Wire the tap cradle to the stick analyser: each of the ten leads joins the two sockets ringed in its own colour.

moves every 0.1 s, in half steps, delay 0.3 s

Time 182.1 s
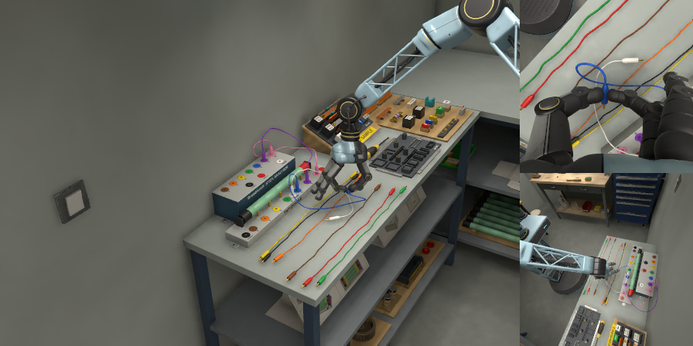C532 R552757632492597477403487481003t500484659i530602673m500511660r470602674e645616626

R512438567507432517500
R510440571509432517500
R510442571510432517500
R508444571510432517500
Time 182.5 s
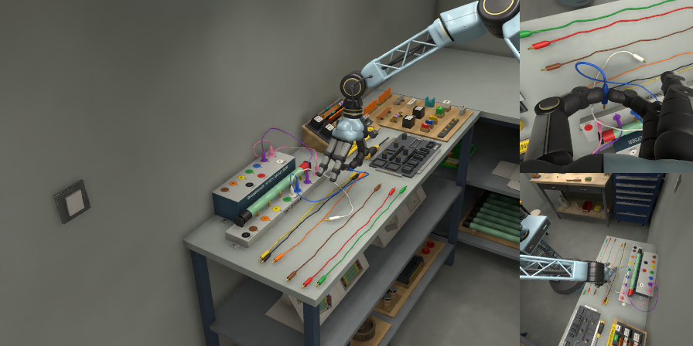C532 R555743645491597478425479437003t500484659i530599675m500511660r470602674e659620633

R505444573511432515500
R503444575513432515500
R499446572515432515500
R497446574516432518500
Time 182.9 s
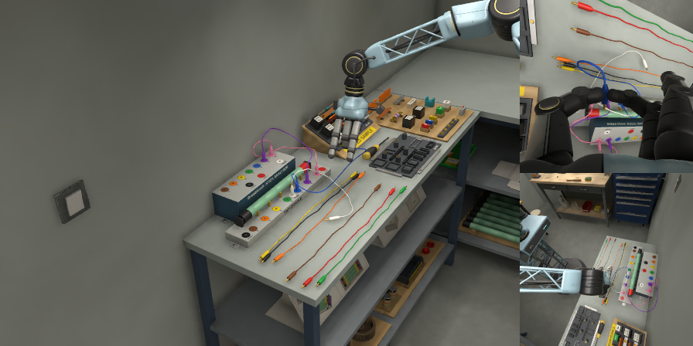C532 R557731659489597480466477409003t500484659i530599675m500511660r470602674e667623636

R493446574517432516500
R485448573519432516500
R479448572521432516500
R471452572523434514500
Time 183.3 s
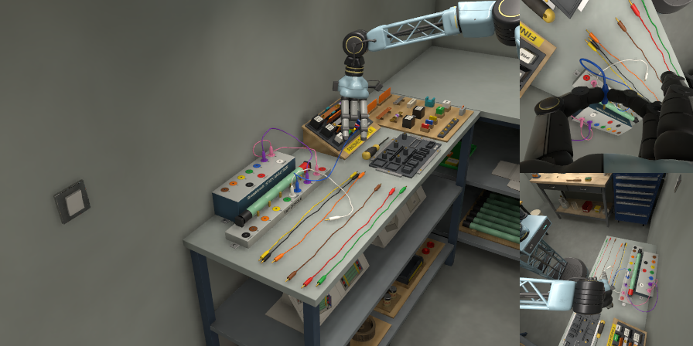C532 R558720675486598484515486402003t500484659i530599675m500511660r470602674e670628639

R462456569525434514500
R444466559527436514500
R431474550529436513500
R419486533531436513500
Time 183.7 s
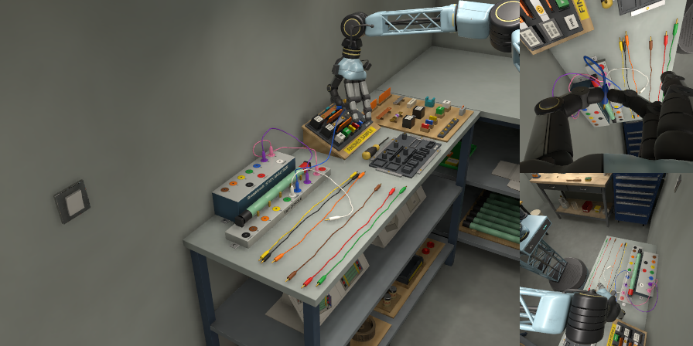C532 R554709690482598490560503420003t500484659i530599675m500511660r470602674e667633640

R410500516535438511500
R408512498539440512500
R409522484541442512500
R412530472543444510500
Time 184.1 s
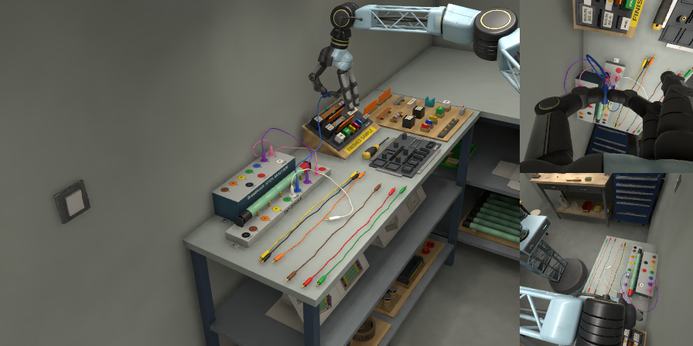C532 R541704701476597498588521457003t500484659i530599675m500511660r470602674e656638640

R415534466547446508500
R419538461551448509500
R424540457555452509500
R430540455555460509500
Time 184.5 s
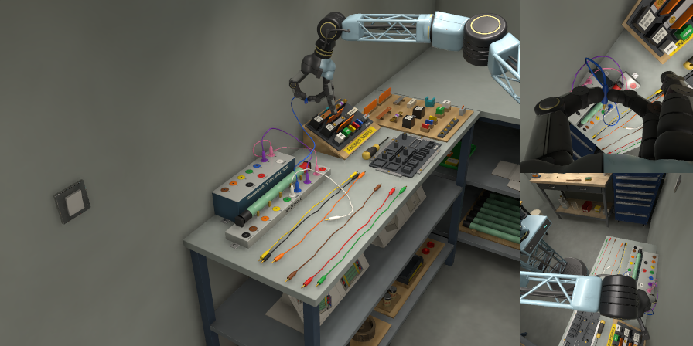C532 R523707700467593513594533503003t500484659i530599675m500511660r470602674e650641639

R432540452556466507500
R444538455552474507500
R455532460543482508500e461454468
R465528467537488507500e453454464
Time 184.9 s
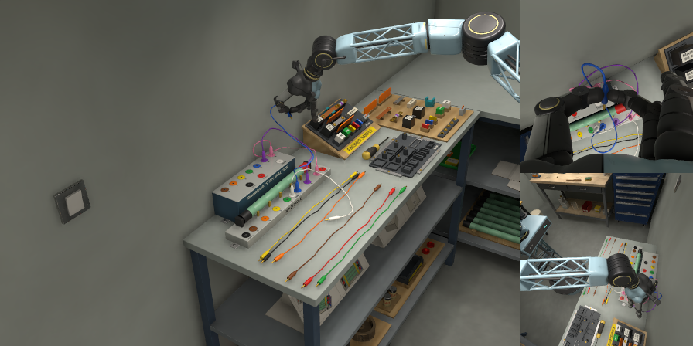C532 R507715693455583533585528545003t500484659i530599675m500511660r470602674e649639638

R467526469535490507500e447464463
R467528469533492507500e450486471
R470530471533496509500e454506480
R470526471533498509500e459528490
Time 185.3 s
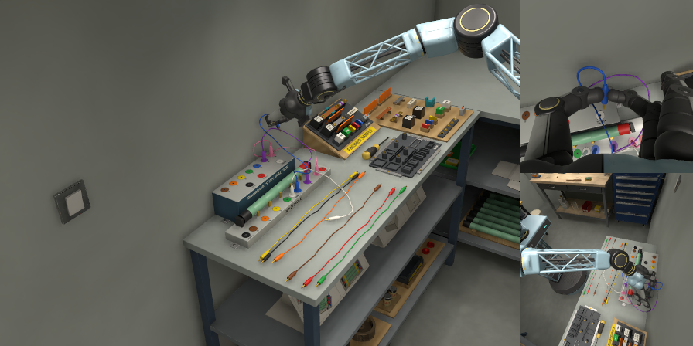C532 R497721686446567550576513564003t500484659i530599675m500511660r470602674e641631632

R468526471533498509500e455538492
R463534468539502514500e437554486
R457542462548504520500e421580483
R454550456550506525500
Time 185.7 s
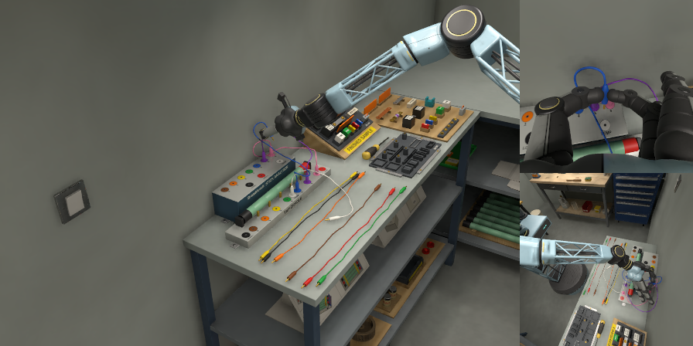C532 R491726680441551562573501568003t500484659i530599675m500511660r470602674e631632628

R461546462544508524500t500520485m500472481
R471538469532508521500t500520486m500471479
R480532476519504514500
R488526483
